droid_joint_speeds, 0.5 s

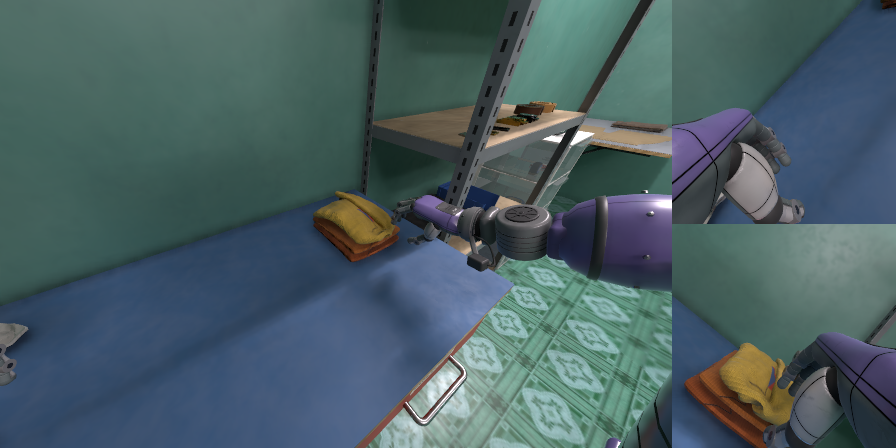R joints 110 113 -99 126 -19 -9 100, 452 -426 878, 56 0 -83, 82 12 56, 43, tips 15 18 124, 21 76 126, 4 76 125, -12 77 122. L joints 100 74 -59 127 70 -68 33, 488 234 894, 1 0 -100, -94 34 -1, 40, tips 15 -20 124, 21 -74 126, 4 -74 126, -13 -74 122. Torso joints 301. Base. Head -34 35. Camera 191 -50 1199, 67 -46 -58, -56 -83 0

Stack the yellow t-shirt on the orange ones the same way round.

[-1.46, 0.01, 1.34, -0.28, 0.59, 0.24, -0.12, 0.57, 0.000, 0.002, 0.000, 0.000, 0.000, 0.000, 0.000, 0.000, 0.000, 0.000, 0.000, 0.000, 0.00, 0.00, 0.00, 0.00, 0.00, 0.00, 0.00, 0.58, 0.000, 0.000, 0.000, 0.000, 0.000, 0.000, 0.000, 0.000, 0.000, 0.000, 0.000, 0.000, 0.000, 0.000, 0.000, 0.000, 0.00, 0.00]
